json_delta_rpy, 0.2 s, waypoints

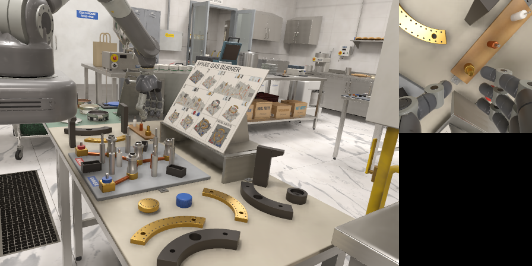R 534 505 111, 8 7 -99, 74 67 11, 45, tips 0 -35 176, 30 32 178, 0 33 178, -30 32 178. Base. Camera 66 -740 405, 49 83 -27, 87 -49 8

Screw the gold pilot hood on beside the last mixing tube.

{"arm": {"position": {"x": 8.3, "y": 15.9, "z": -10.9}, "rotation": {"roll": 0.5, "pitch": -0.5, "yaw": 1.5}, "grip": 0.30, "thumb": {"thumb_x": 0.0, "thumb_y": -0.7, "thumb_z": 0.3}, "index": {"index_x": 0.0, "index_y": 0.3, "index_z": -0.1}, "middle": {"middle_x": 0.0, "middle_y": -0.4, "middle_z": -0.1}, "ring": {"ring_x": 0.0, "ring_y": -0.2, "ring_z": 0.1}}}
